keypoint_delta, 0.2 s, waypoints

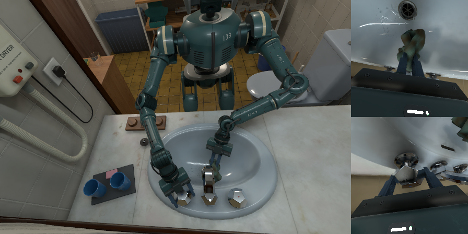R -73 734 109, 29 81 -51, 87 0 49, 70. L 68 784 258, -30 72 -62, 90 1 -43, 14. Base. Camera 787, -12 81 57, 99 15 0

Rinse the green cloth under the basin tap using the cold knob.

R501499500510500505492500496 L501500500492499503504499498 B500500500
